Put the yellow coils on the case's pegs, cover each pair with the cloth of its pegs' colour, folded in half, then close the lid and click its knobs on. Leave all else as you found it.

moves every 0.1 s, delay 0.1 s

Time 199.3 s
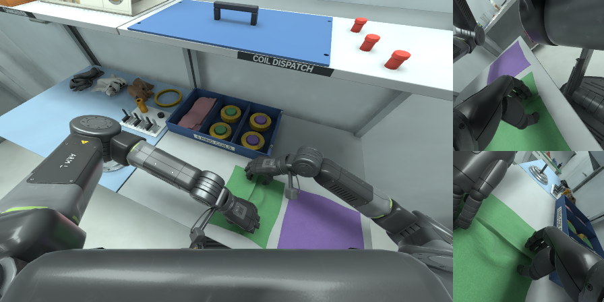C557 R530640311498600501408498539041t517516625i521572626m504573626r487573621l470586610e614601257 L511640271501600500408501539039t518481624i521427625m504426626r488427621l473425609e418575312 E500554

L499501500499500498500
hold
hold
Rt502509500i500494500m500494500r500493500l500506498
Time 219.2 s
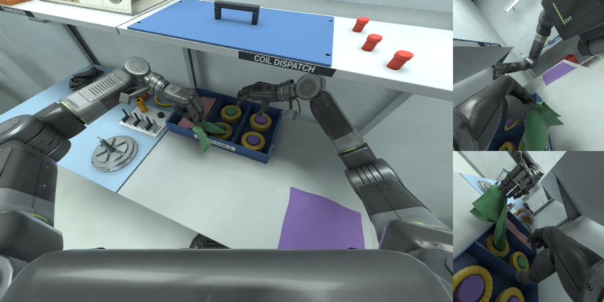C557 R523601364473592528412465531070t515504624i521589625m504589625r488589622l473591608e599595288 L475592341545586476420551531000t516458623i522449626m504455625r488453622l473451609e393565300 E500554

R511508467496500498500 L504489483490499499500e496508494
R511509467496500499500 L505488484490499499500
R510509466496500499500 L506488484491499499500
R510509466496500499500 L506488484491499499500e497505496
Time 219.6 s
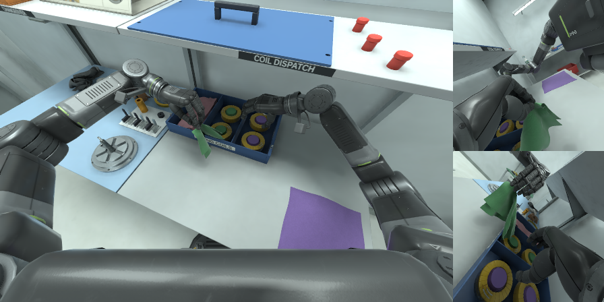C557 R527604353474594523411467533070t515504624i521589625m504589625r488589622l473591608e605596281 L477588335546582466420555523000t516457622i522449626m504455625r488453622l473451609e392567299 E500554

R510508466496500498500 L506488484491499499500e498509495
R510509467497500498500 L507488484491499499500e498509495
R510508467497500499500 L507487484492499499500e498508495
R510509467496500499500 L506488484492499499500e498509495
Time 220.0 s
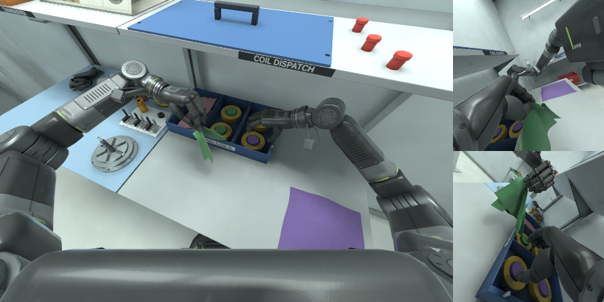C557 R532609338477595519411471535070t515504624i521589625m504589625r488589622l473591608e614596269 L479583328548577457420558515000t516457622i522449626m504455625r488453622l473451609e391570297 E500554

R510509467496500499500 L506487485492498499500e498508495
R510509467496500498500 L506488485491498499500
R510509466496500498500 L506488484491499499500
R510509467497500498500 L506488483491499499500e499509496
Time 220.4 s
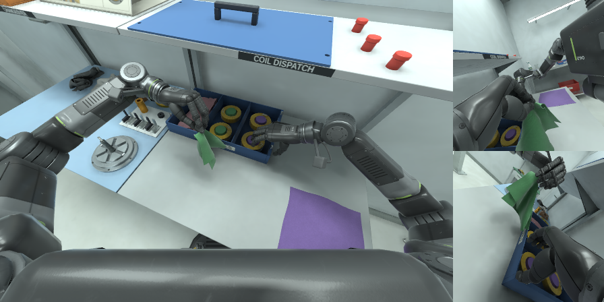C557 R535613325479597514410475536070t515504624i521589625m504589625r488589622l473591608e620593259 L482578322549571449420560506000t516457622i522449626m504455625r488453622l473451609e390572295 E500554

R510509467497500499500 L506487484492499499500e499510495
R510508467496500499500 L506488484492499499500e500511495
R508507472497500499500 L505489487493499499500e500508496
R507506477497500499500 L504493489494499499500e501508497
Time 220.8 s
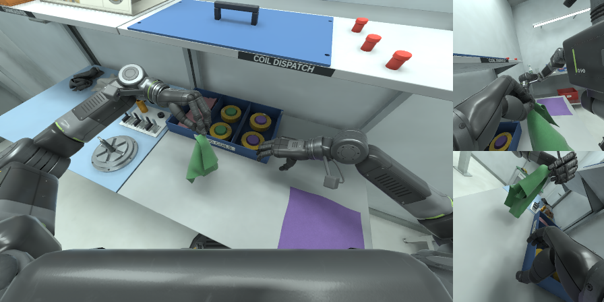C557 R539616314480597510410478537070t515504624i521589625m504589625r488589622l473591608e625588251 L484574317551565443421561499000t516457622i522449626m504454625r488453622l473451609e389575294 E500554

R505504484498500499500 L503494492495499499500e500505498
R503502489 L502495495
R501502494 L501497497498500500500
L500498499
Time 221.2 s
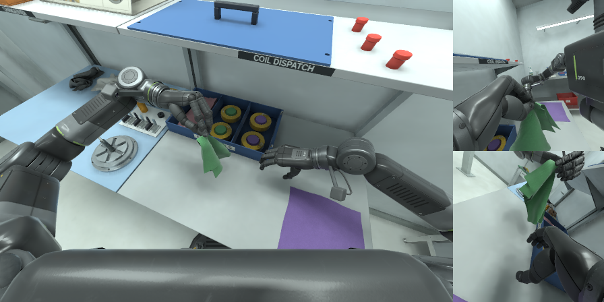C557 R541617308481598508410479538070t515504624i521589625m504589625r488589622l473591608e629582245 L485572314552561440421561495000t516457622i522448626m504454625r488453622l473451609e389577292 E500554

hold
hold
hold
hold
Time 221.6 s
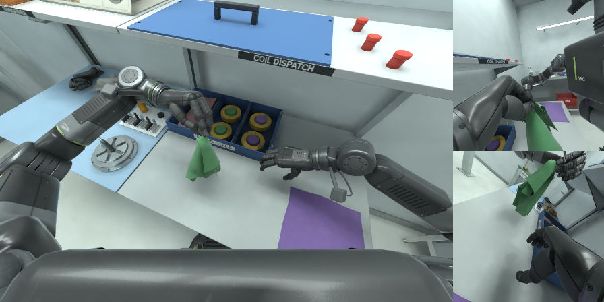C557 R541617308481598508410479538070t515504624i521589625m504589625r488589622l473591608e629582245 L485571314551561440421561495000t516457622i522448626m504454625r488453622l473451609e389577293 E500554

R499499501
hold
hold
R500500500
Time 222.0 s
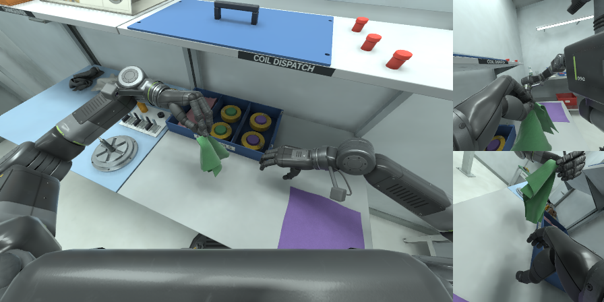C557 R541617308481598508410479538070t515504624i521589625m504589625r488589622l473591608e629583245 L485572314551561440421561495000t516457622i522448626m504454625r488453622l473451609e389577293 E500554

hold
hold
hold
hold
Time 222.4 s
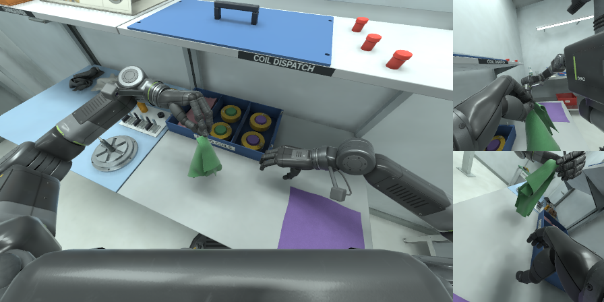C557 R541618308481598508410479538070t515504624i521589625m504589625r488589622l473591608e629583245 L485572314551561440421561495000t516457622i522448626m504454625r488453622l473451609e389577293 E500554

hold
hold
hold
hold
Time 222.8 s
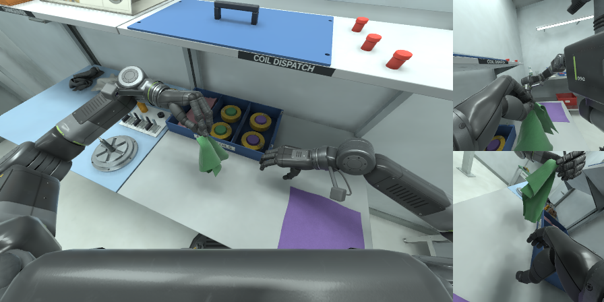C557 R541618308481598508410479538070t515504624i521589625m504589625r488589622l473591608e629583245 L485572314551561440421561495000t516457622i522448626m504454625r488453622l473451609e389577293 E500554

hold
hold
hold
hold
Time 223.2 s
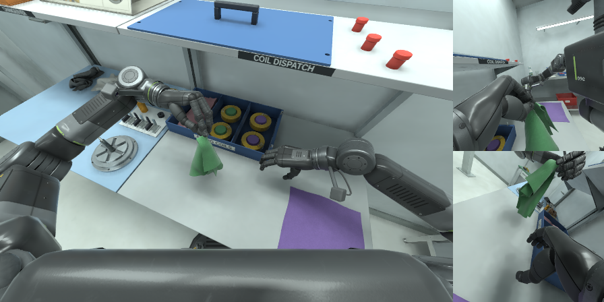C557 R541618308481598508410479538070t515504624i521589625m504589625r488589622l473591608e629583245 L485572314551561440421561495000t516457622i522448626m504454625r488453622l473451609e389577293 E500554

hold
hold
hold
hold
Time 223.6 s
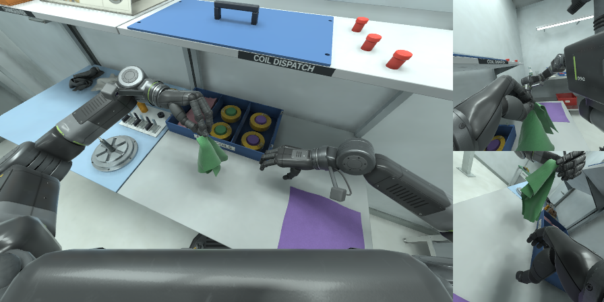C557 R541618308481598508410479538070t515504624i521589625m504589625r488589622l473591608e629583245 L485572314551561440421561495000t516457622i522448626m504454625r488453622l473451609e389577293 E500554

hold
hold
hold
hold
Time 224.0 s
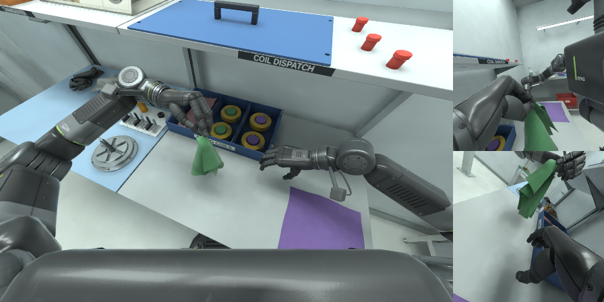C557 R541618308481598508410479538070t515504624i521589625m504589625r488589622l473591608e629583245 L485572314551561440421561495000t516457622i522448626m504454625r488453622l473451609e389577293 E500554

hold
hold
hold
hold
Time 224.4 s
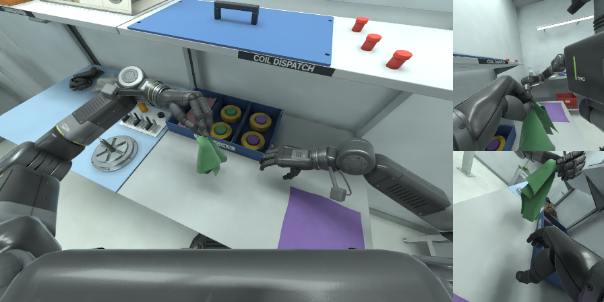C557 R541618308481598508410479538070t515504624i521589625m504589625r488589622l473591608e629583245 L485572314551561440421561495000t516457622i522448626m504454625r488453622l473451609e389577293 E500554

hold
hold
hold
hold
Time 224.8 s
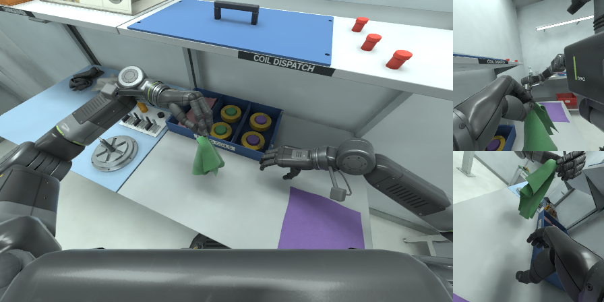C557 R541618308481598508410479538070t515504624i521589625m504589625r488589622l473591608e629583245 L485572314551561440421561495000t516457622i522448626m504454625r488453622l473451609e389577293 E500554

hold
hold
hold
hold
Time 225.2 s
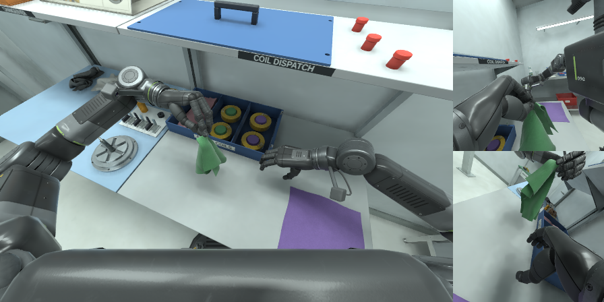C557 R541618308481598508410479538070t515504624i521589625m504589625r488589622l473591608e629583245 L485572314551561440421561495000t516457622i522448626m504454625r488453622l473451609e389577293 E500554

hold
hold
hold
hold
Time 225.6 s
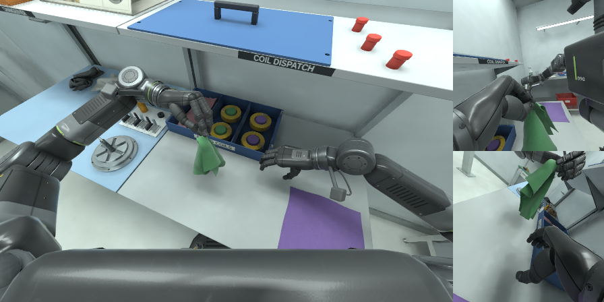C557 R541618308481598508410479538070t515504624i521589625m504589625r488589622l473591608e629583245 L485572314551561440421561495000t516457622i522448626m504454625r488453622l473451609e389577293 E500554

hold
hold
hold
hold
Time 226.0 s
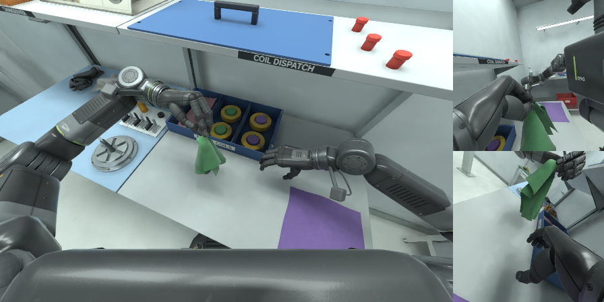C557 R541618308481598508410479538070t515504624i521589625m504589625r488589622l473591608e629583245 L485572314551561440421561495000t516457622i522448626m504454625r488453622l473451609e389577293 E500554

hold
hold
hold
hold
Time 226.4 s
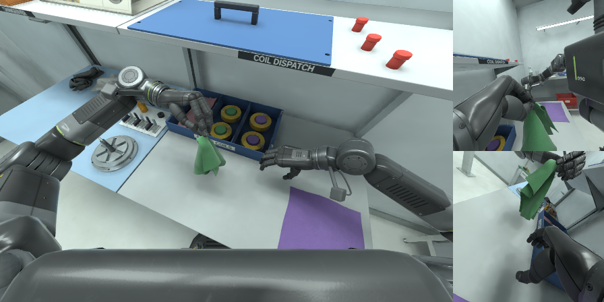C557 R541618308481598508410479538070t515504624i521589625m504589625r488589622l473591608e629583245 L485572314551561440421561495000t516457622i522448626m504454625r488453622l473451609e389577293 E500554

hold
hold
hold
hold
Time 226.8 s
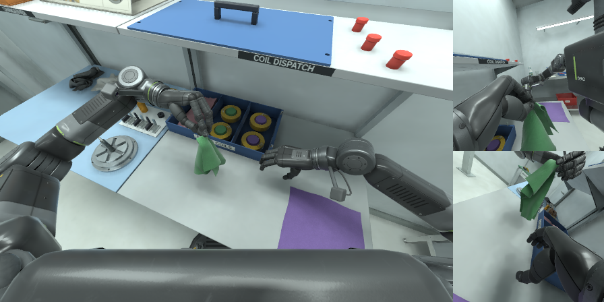C557 R541618308481598508410479538070t515504624i521589625m504589625r488589622l473591608e629583245 L485572314551561440421561495000t516457622i522448626m504454625r488453622l473451609e389577293 E500554

hold
hold
hold
hold
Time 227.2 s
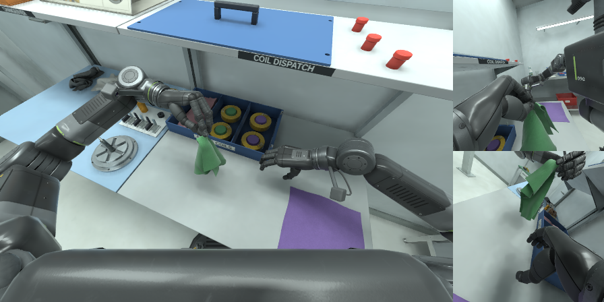C557 R541618308481598508410479538070t515504624i521589625m504589625r488589622l473591608e629583245 L485572314551561440421561495000t516457622i522448626m504454625r488453622l473451609e389577293 E500554

hold
hold
hold
hold
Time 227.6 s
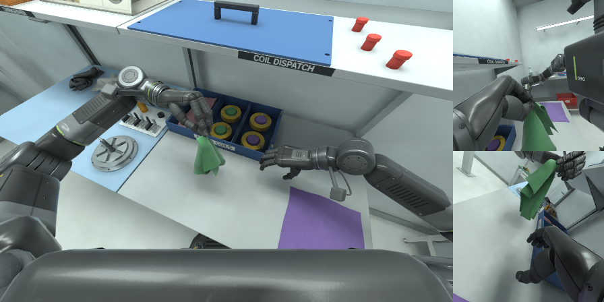C557 R541618308481598508410479538070t515504624i521589625m504589625r488589622l473591608e629583245 L485572314551561440421561495000t516457622i522448626m504454625r488453622l473451609e389577293 E500554

hold
hold
hold
hold
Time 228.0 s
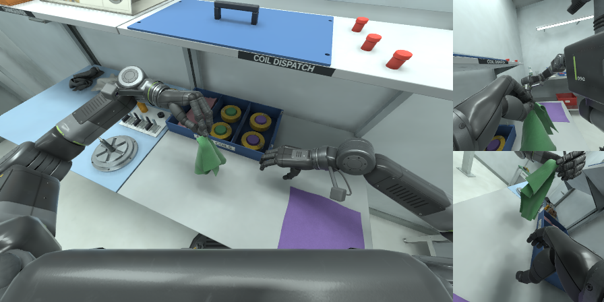C557 R541618308481598508410479538070t515504624i521589625m504589625r488589622l473591608e629583245 L485572314551561440421561495000t516457622i522448626m504454625r488453622l473451609e389577293 E500554

hold
hold
hold
hold
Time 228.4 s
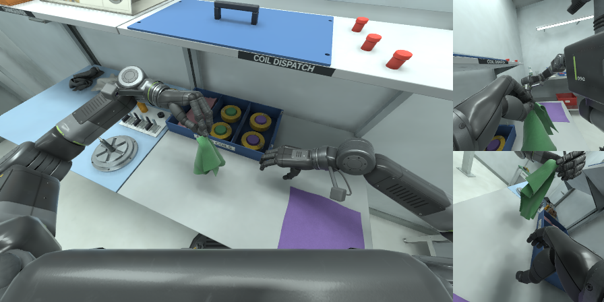C557 R541618308481598508410479538070t515504624i521589625m504589625r488589622l473591608e629583245 L485572314551561440421561495000t516457622i522448626m504454625r488453622l473451609e389577293 E500554

hold
hold
hold
hold
R496498501499501501500 L497498500499498500500
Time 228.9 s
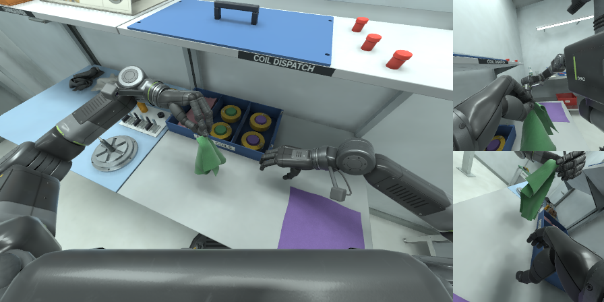C557 R541618308481598508410479538070t515504624i521589625m504589625r488589622l473591608e629583245 L485572314551561440421561495000t516457622i522448626m504454625r488453622l473451609e389577293 E500554

R492496503497502502500 L495497501498496500500e496505493
R488495505496504503500 L491496503496493500500e494508489
R484494507495505504500 L489495504494491500500
R481492508494507505500 L486493505493489500500
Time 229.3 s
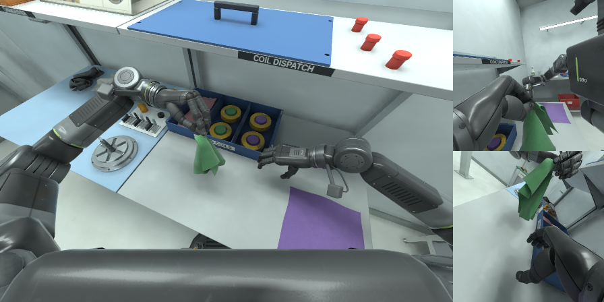C557 R537617309478597505412478542070t515504624i521589625m504589625r488589622l473591608e626587248 L483571315555559441422561488000t516457622i522448626m504454625r488453622l473451609e386579289 E500554

R478490509493508506500 L485492505492488500500e485500482
R475490510492509507500 L483491506491487500500e485503479
R472490511492509507500 L482491507490485500500e484500477
R472489512492509507500 L481491507490484500500e483497475
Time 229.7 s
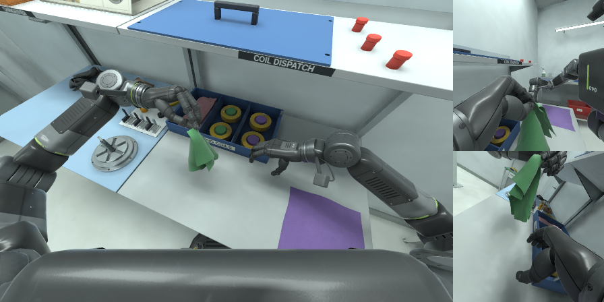C557 R528613313470595498419475554070t515504624i521589625m504589625r488589622l473591608e619596256 L478567317564553445425558468000t516457622i522448626m504455625r488453622l473451609e380579281 E500554

R472488512492510508500 L481491507490484500500e483497474
R472489512491510508500 L481491507490485500500e484495476
R472489512491510508500 L482490507490485501500e484493476
R472489512491510508500 L482489507490484501500e485491475
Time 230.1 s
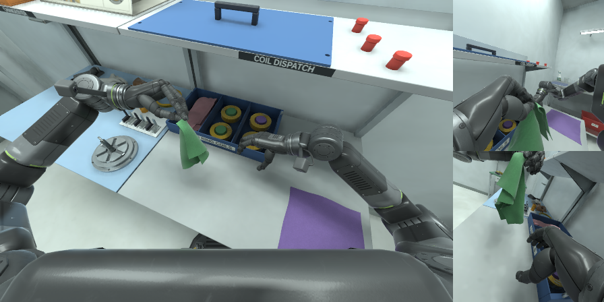C557 R517609318459591492430475567070t515504624i521589625m504589625r488589622l473591608e610603265 L471564321575546453434552445000t516457622i522448626m504455625r488453622l473451609e374577271 E500554

R472489512491510508500 L482489506490484500500e485488474
R472489511492510508500 L482490506490484500500e486486475
R472489511492510508500 L482490506490484500500e487486475
R473490511491510508500 L483489506490484501500
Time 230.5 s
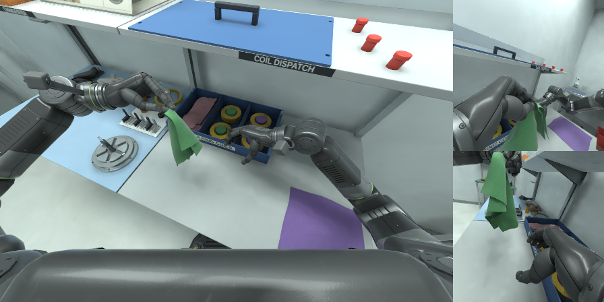C557 R505605323448585487442476578070t515504624i521589625m504589625r488589622l473591608e599609271 L464560324584541464448542426000t516457622i522448626m504455625r488453622l473451609e368572261 E500554

R473489512491510508500 L483490506490484501500
R473489512491510508500 L483490506490485500500
R473489511492510508500 L483490506490485500500
R473490511492510508500 L483489507490484500500
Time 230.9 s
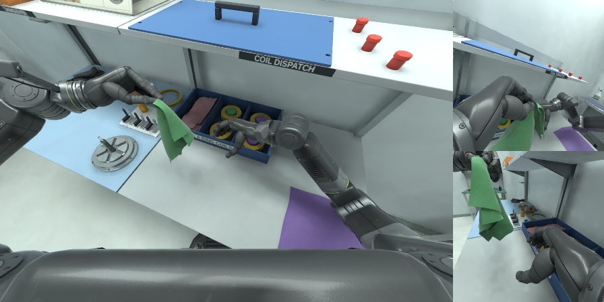C557 R494600327438577485456481588070t515504624i521589625m504589625r488589622l473591608e587613276 L457556327590537477465531412000t516457622i522448626m504455624r488453622l473451609e364562252 E500554

R473490511491510508500 L483489506490484501500
R473489511491510508500 L484489506490484501500
R473489511491509508500 L484489506490484501500
R475490510492509507500e473502509 L485490506490485500500
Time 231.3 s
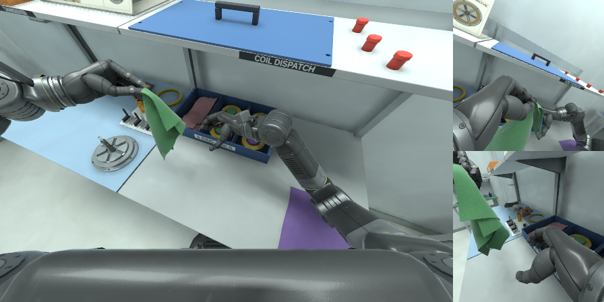C557 R482596332428567485470488595070t515504624i521589625m504589625r488589622l473591608e574616280 L450552330593536492485518403000t517457622i522448626m504455624r488453622l473451609e362549244 E500554

R477492509493508507500e482497511 L487490506491487500500
R480493508494508506500e490493512 L489491505493489500500
R483493507495506505500e493492513 L491493504494490501500e501488491
R487494506495505504500e494493511 L492494504494491501500e501489492
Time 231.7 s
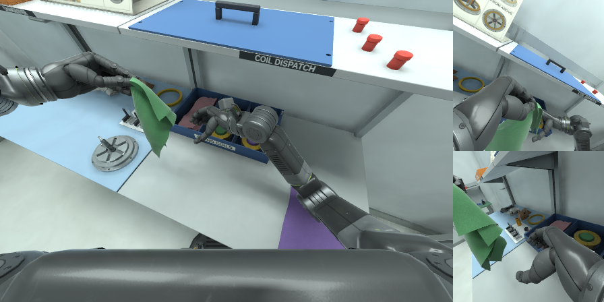C557 R474593335421560487480495598070t515504624i521589625m504589625r488589622l473591608e569615283 L445549333593536503500508400000t517457622i522448626m504456624r488453622l473451609e362544240 E500554

R489495505496504504500e494495508 L494495503495493500500e501491494
R491495504497504503500e496495506 L496496502496495500500e501491495
R494497503498503502500e498496506 L497497501498496500500i495535479
R498498501 L499498501
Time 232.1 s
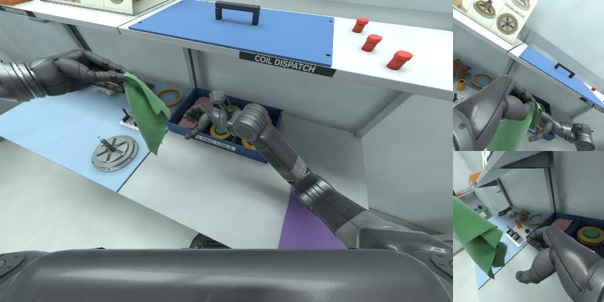C557 R468591338417555489487500599070t515504624i521589625m504589625r488589622l473591608e567612288 L442547334592537510511501401000t517457622i522448626m504456624r488453622l473451609e362539237 E500554

hold
hold
hold
hold
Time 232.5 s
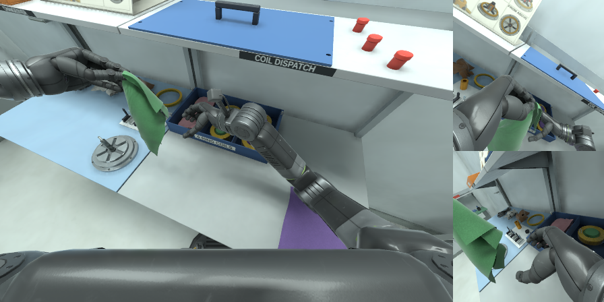C557 R468591338417555489488500599070t515504624i521589625m504589625r488589622l473591608e567612288 L441547335592537511512501401000t517457622i522448626m504456624r488453622l473451609e362539237 E500554

hold
L503499500
R502499500
hold
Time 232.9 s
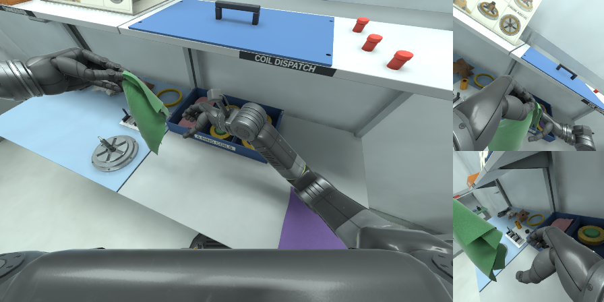C557 R468591338417555489488500599070t515504624i521589625m504589625r488589622l473591608e567612288 L442547335592537511512501401000t517457622i522448626m504456624r488453622l473451609e362539237 E500554

L502498500
hold
hold
hold
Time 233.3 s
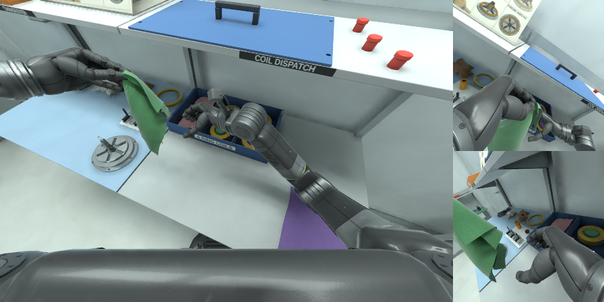C557 R468590338417555489487500599070t515504624i521589625m504589625r488589622l473591608e567612288 L442547335592537511512500401000t517457622i522448626m504456624r488453622l473451609e362539237 E500554

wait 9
R501499499
R500499498500500501500t500495500i500506500m500506500r500506500l500505498e502499500 L501497500
R498498497500500503500t500489500i500511500m500511500r500512500l499509496e503498501 L501495500
R496496496500501504500t500489500i500511501m500511500r500511500l499509496e503498502 L501493500
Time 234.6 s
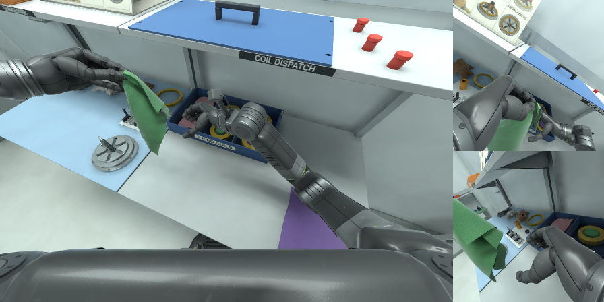C557 R468591338417554489488500599076t515502624i521592625m504592625r488593622l473594607e568612288 L442546335592537511512500401000t517457622i522448626m504456624r488453622l473451609e362539237 E500554

R494495494499501505500i500507500m500507500r500507500e501499501 L502492500
R492493493499501506500e501498502 L502489500
R490493492499501507500e501498502 L501487500
R490493491499501507500e497502499 L501487500
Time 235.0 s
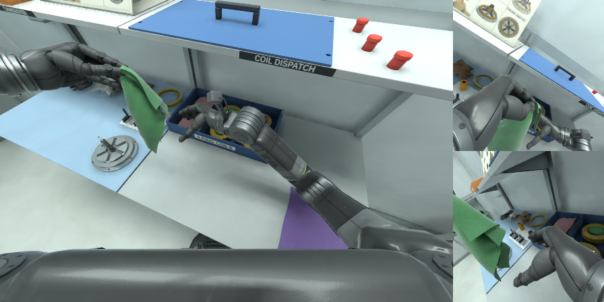C557 R464588335413548490489500599094t515492624i521602625m504601626r488602622l472601604e569611289 L442543335592537511512501401000t517457622i522448626m504456624r488453622l473451609e362540238 E500554

R490493491499501507500e492506494 L502487501
R490493491499501508500e488509491 L502487500
R489493491499502508500e487510490 L502487500
R490493491500502508500e487510490 L502487500
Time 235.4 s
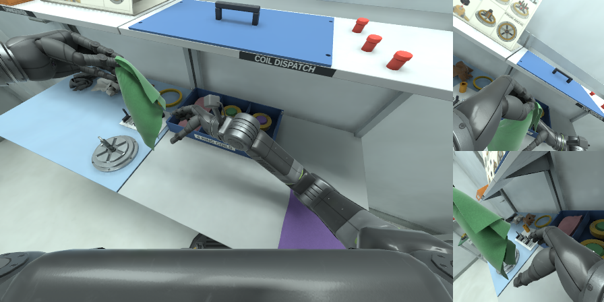C557 R460586332409540491490500599095t515492624i521602625m504601626r488602622l472601604e567613287 L442539335592537511512501401000t517457622i522448626m504456624r488453622l473451609e362541239 E500554

R490493491499501507500e486509490 L501487501e499527516
R491494492499501506500 L501488501e500529518
R492494493499501506500 L501489501e501525516
R495495495500501505500 L502491500
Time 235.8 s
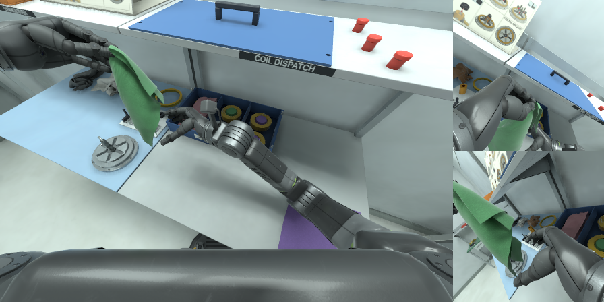C557 R456583329405531492492501600095t515492624i521602625m504602626r488602622l472601604e561616283 L442534335592537511512500401000t517457622i522448626m504456624r488453622l473451609e362550245 E500554

R497497496500500504500 L502494500
R498497498500500502500 L502496500
hold
hold
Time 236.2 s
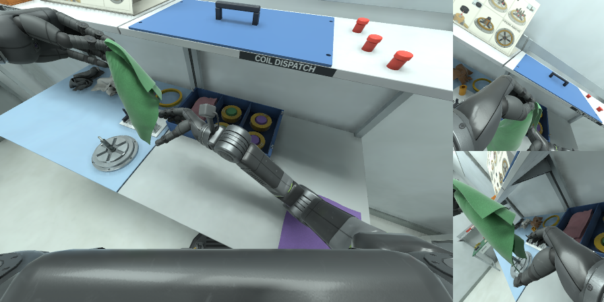C557 R453581327404526493493500600095t515492624i521602625m504602626r488602622l472601604e559618281 L442532335592537511512501401000t517457622i522448626m504456624r488453622l473451609e363554248 E500554

hold
hold
hold
hold
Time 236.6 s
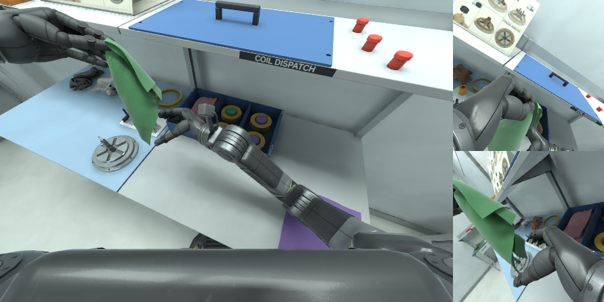C557 R453582327404526493493500600095t515492624i521602625m504602626r488602622l472601604e559618281 L442532335592537511512500401000t517457622i522448626m504456624r488453622l473451609e363554248 E500554

hold
hold
hold
hold
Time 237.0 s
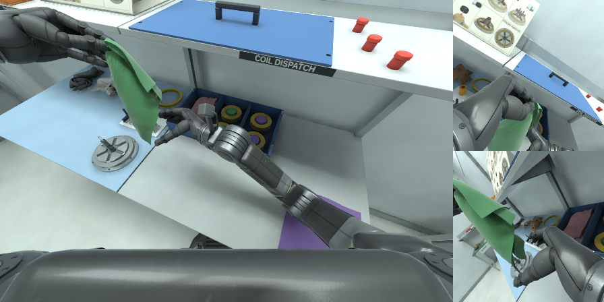C557 R453582327404526493493500600095t515492624i521602625m504602626r488602622l472601604e559618281 L442532335592537511512501401000t517457622i522448626m504456624r488453622l473451609e363554248 E500554

hold
hold
hold
hold
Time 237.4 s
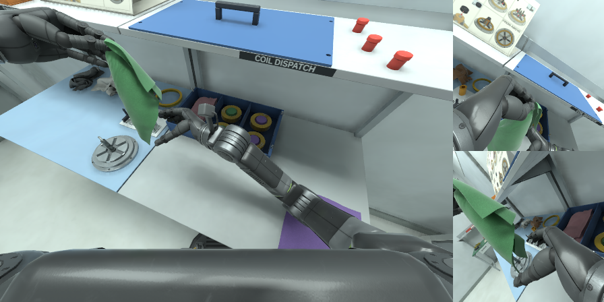C557 R453582328404526493493500600095t515492624i521602625m504602626r488602622l472601604e559618281 L442532335592537511512501401000t517457622i522448626m504456624r488453622l473451609e363554248 E500554

hold
hold
hold
R498500499
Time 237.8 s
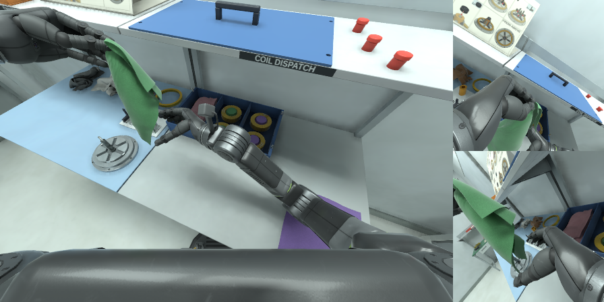C557 R453582328404526493493500600095t515492624i521602625m504602626r488602622l472601604e559618281 L442532335592537511512501401000t517457622i522448626m504456624r488453622l473451609e363554248 E500554

R494501499
R489502498
R487503498
R486503498
